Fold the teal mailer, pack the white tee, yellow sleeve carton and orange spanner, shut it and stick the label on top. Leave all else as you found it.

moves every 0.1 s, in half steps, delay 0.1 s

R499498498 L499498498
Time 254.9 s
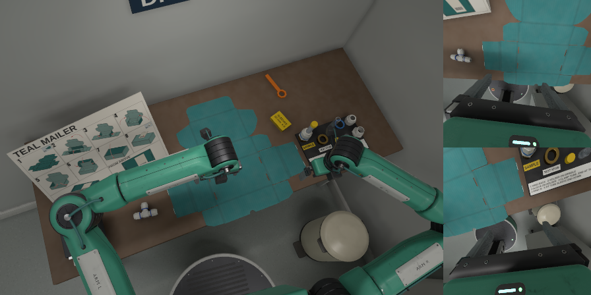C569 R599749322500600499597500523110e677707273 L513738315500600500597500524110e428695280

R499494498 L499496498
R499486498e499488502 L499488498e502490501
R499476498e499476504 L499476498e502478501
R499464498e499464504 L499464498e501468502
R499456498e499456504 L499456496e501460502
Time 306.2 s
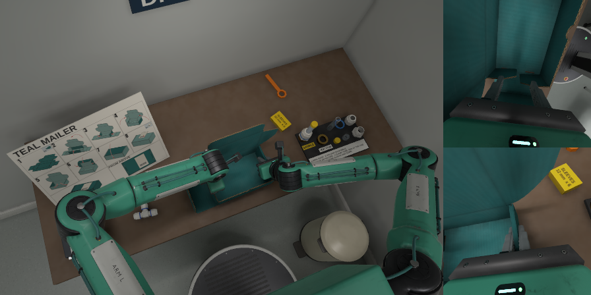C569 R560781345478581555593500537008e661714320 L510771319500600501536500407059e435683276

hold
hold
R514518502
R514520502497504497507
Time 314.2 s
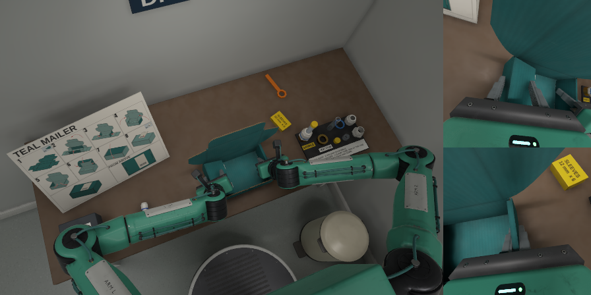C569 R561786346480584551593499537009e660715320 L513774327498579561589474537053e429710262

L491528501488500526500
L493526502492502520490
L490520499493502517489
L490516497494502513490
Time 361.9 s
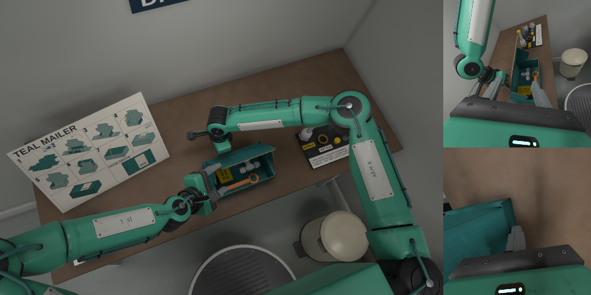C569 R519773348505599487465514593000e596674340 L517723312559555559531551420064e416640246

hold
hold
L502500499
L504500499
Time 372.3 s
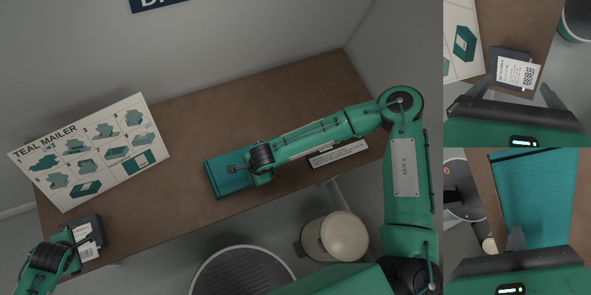C569 R548772325500600500463500593000e625668341 L409759265493598518535519408107e401676167

hold
hold
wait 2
L504496501
hold
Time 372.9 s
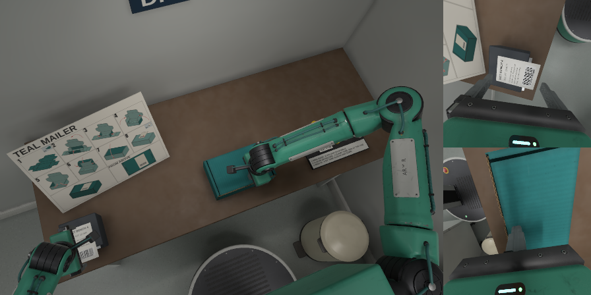C569 R548772325500600500463500593000e625669341 L409759265493598518535520408107e401676167

hold
hold
R506464508499500504500e514474496 L504532499
R511428524498500508500e547458489 L506564502
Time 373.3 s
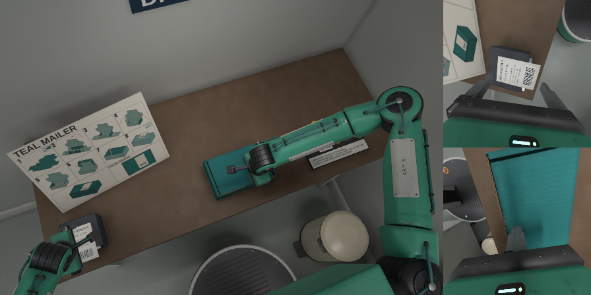C569 R548772325500600500462500593000e625669341 L409759265493598518535520408107e401676167

R521422555492500519500e586468480 L505568504
R535442578487500528500 L503548505
R543448593486500533500 L501518511
R545446593488500534500 L500498515
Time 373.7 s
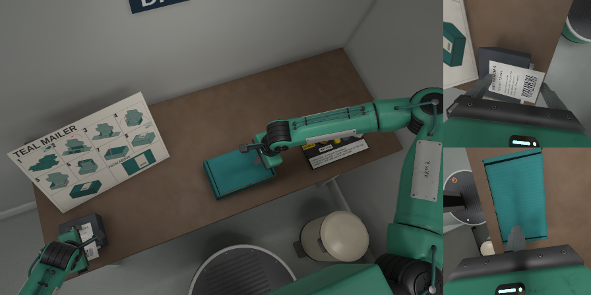C569 R552758338486599494463500593000e641663337 L409772266493598518535519408107e399676173

R541442592489500530500 L496486511498500499500
R535446584490500524500 L496484505496500499500
R522466553495500515500 L496482507
R509486519 L495482509498500499500
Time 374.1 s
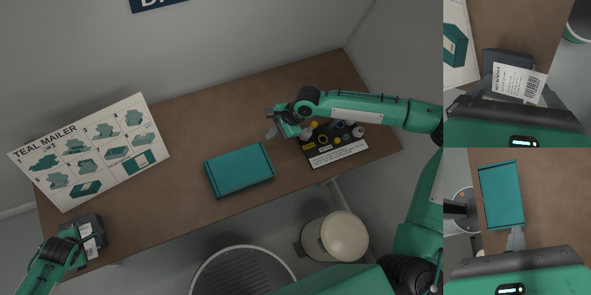C569 R560747356466593486463500593000e659667330 L409770268494599516535517408107e398676175

Re500494500 L494482513498500499500
R499500498500500500500 L494482513498500499479
R501500498 L499486504498500499500
L504488495498500499472
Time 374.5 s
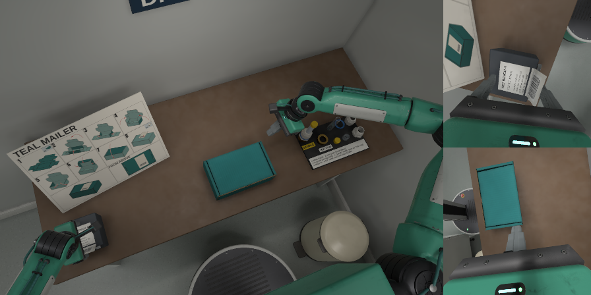C569 R560746357465593486463500593000e661667329 L408766270494599514535515408086e398675177

L505492491496500499500
L505494491496500499478
L505498489496500499500
L507500483496500499478
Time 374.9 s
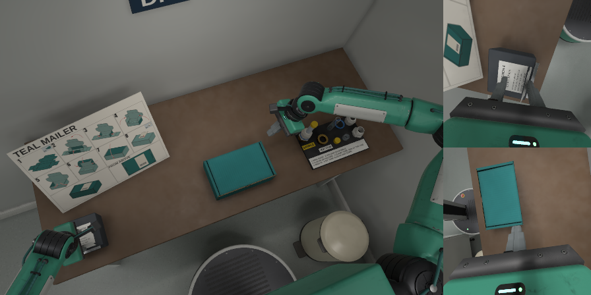C569 R561746357465593486463500593000e661667329 L408765269495599512535513407043e398675177

L509500478
L511500476498500499478
L512500474496500499500
L508502480
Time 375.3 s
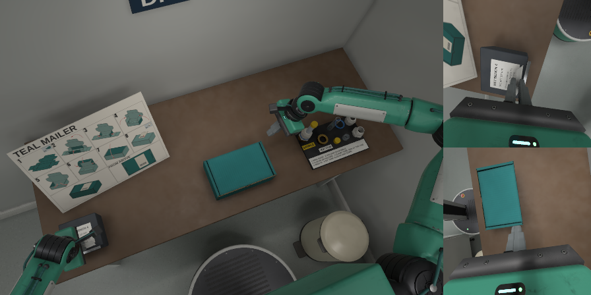C569 R561746356465593486463500593000e661667329 L410765264496599509536510407000e399675174

L507504485
L505500491
L502484501
L496464511
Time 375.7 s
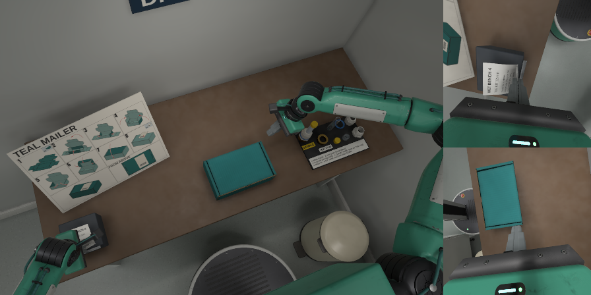C569 R561747357465593486463500593000e661667329 L411765263496600509536510407000e399675172

L494452519
L494450521
L494444521
L494438519
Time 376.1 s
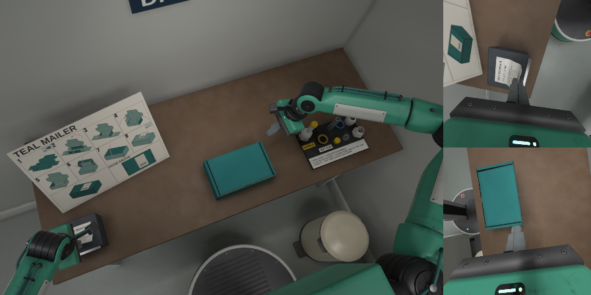C569 R561746357465593486463500593000e661667329 L409756266496600509536509407000e399675173

L494432519
L495434517
L496456511
L499482504
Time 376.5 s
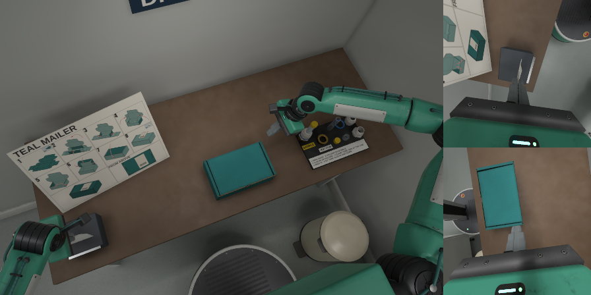C569 R561746357465593486463500593000e661667329 L408743270496600509536510407000e399673174

hold
hold
hold
hold
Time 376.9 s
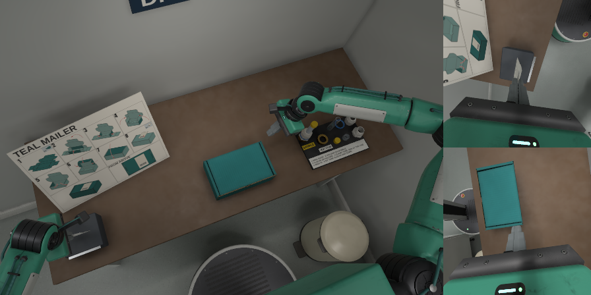C569 R561746357465593486463500593000e661667329 L408742271496600509536509407000e399673174

hold
hold
L549484519510500503500
L594470541520500508500
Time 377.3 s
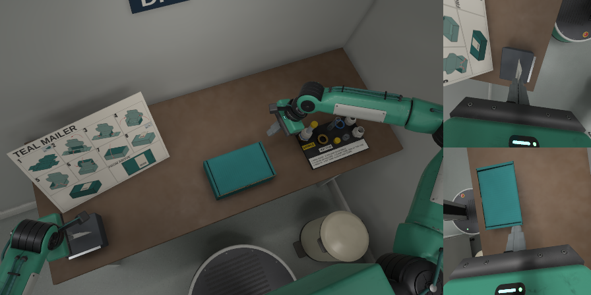C569 R561746357465593486463500593000e661667329 L408742271496600509536510407000e399673174

L621466556528500511500e493484550
R504500499 L623472556530500511500e491480564
L623480556530500511500e490480581
L621490556528500511500e493484605
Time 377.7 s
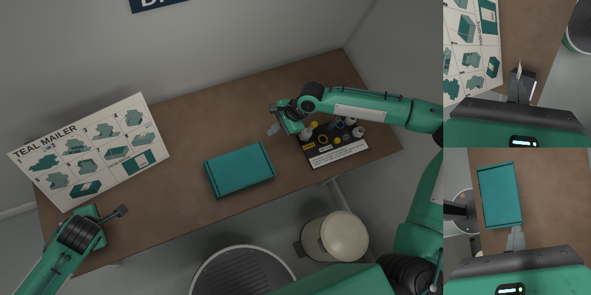C569 R561747357465593486463500593000e661667329 L432736282488595528534530411000e397670182

L621496556529500509500e498484623
L621500556531500509500
L621502556531500509500
L621506556528500511500
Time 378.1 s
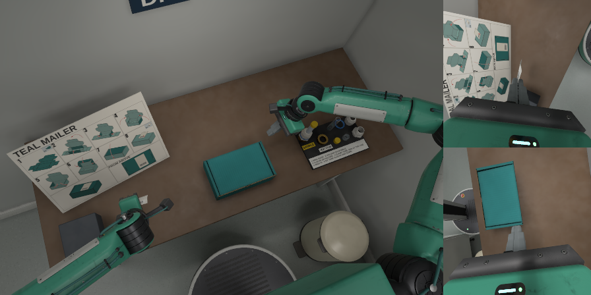C569 R561746357465593486463500593000e661667329 L457736294481586547531551420000e397667207

L623506556528500511500e552524677
L621506556530500511500e575528678
Re498500501 L621508556530500511500e591538668
L621508556530500511500e605544656
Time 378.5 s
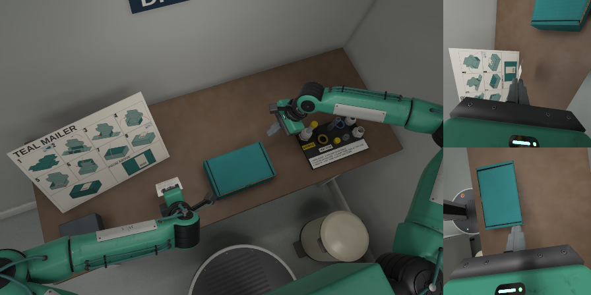C569 R561747357465593486463500593000e661667329 L482738306474573564526568432000e407672243

L620512553530500511500e616548640
R501498498 L620514553530500511500e624552622
L619520549528502511500e632556601
L620522545528502511500e637552586
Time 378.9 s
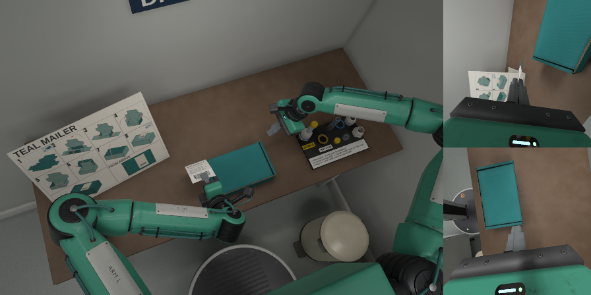C569 R561747357465593486463500593000e661667329 L507740318469556577520583448000e431682273

L620530539530500511500e641554572
L619534536528500511500e642554556
L616544531520500508500e633554538
L605548526511502504500e614548522
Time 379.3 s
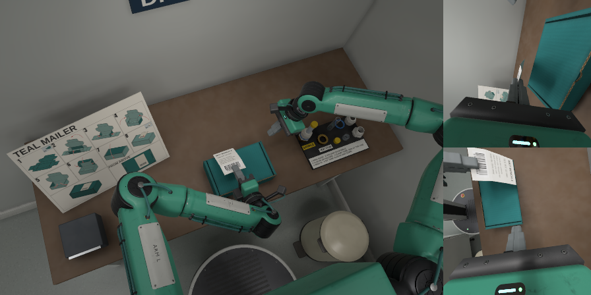C569 R561747357465593486463500593000e661666329 L532747327465537586513593466000e461693289

L565534514e569532508
L522512503
hold
hold
